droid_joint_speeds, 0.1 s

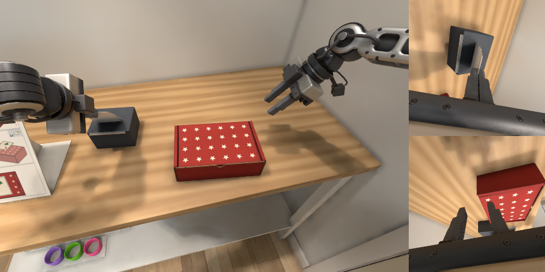R joints 96 54 -109 83 -56 56 -71, 528 -229 140, 15 52 -84, -99 8 -12, 38. L joints 109 57 -121 121 -131 58 -10, 503 235 167, 64 0 -76, 76 1 64, 0. Torso joints 464. Base. Head -5 48. Camera 118 -7 485, 67 -6 -74, -9 -100 0

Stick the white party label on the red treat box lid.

[0.04, 0.00, 0.01, 0.00, 0.01, 0.05, 0.02, 0.66, 0.30, -0.02, -0.14, 0.01, 0.23, -0.02, -0.07, 1.00, -0.024, 0.000, 0.000, 0.00, 0.00, 0.00]
